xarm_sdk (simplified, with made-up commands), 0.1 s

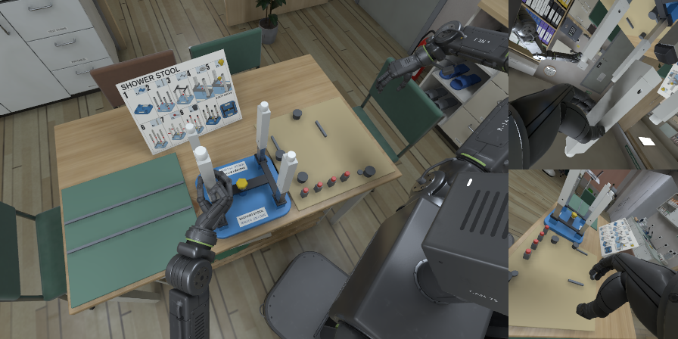R 314 -586 1041, 0 0 -100, 74 67 -1, 52, tips 12 7 104, 20 72 106, 5 72 105, -9 34 56, -18 32 50. L 496 79 1154, 86 -48 18, 48 87 0, 22, tips 12 -21 104, 19 -56 105, 5 -56 105, -9 -36 47, -18 -35 43. Base. Camera 261 219 1683, 29 -37 -88, -77 -64 2
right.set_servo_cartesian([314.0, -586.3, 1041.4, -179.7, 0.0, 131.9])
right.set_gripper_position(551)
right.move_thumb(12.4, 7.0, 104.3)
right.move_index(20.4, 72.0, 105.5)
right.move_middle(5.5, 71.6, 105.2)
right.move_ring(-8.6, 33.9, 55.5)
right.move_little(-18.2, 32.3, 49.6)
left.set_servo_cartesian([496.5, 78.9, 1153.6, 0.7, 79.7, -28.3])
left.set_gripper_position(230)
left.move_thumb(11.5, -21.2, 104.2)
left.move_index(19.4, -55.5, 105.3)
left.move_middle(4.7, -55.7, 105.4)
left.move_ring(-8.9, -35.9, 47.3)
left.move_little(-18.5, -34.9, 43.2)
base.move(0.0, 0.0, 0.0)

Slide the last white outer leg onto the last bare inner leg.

right.set_servo_cartesian([313.8, -586.3, 1041.5, -179.7, 0.1, 131.9])
right.set_gripper_position(545)
right.move_thumb(12.6, 6.9, 104.2)
right.move_index(20.4, 71.9, 105.5)
right.move_middle(5.2, 71.0, 105.2)
right.move_little(-17.6, 32.5, 49.1)
left.set_servo_cartesian([497.0, 80.7, 1134.4, -3.9, 79.2, -33.8])
left.set_gripper_position(75)
left.move_thumb(12.8, -40.7, 98.3)
left.move_index(18.9, -46.4, 102.8)
left.move_middle(4.7, -46.4, 101.9)
left.move_ring(-8.6, -35.6, 47.0)
left.move_little(-18.2, -35.0, 43.2)
base.move(0.0, -0.2, 0.0)
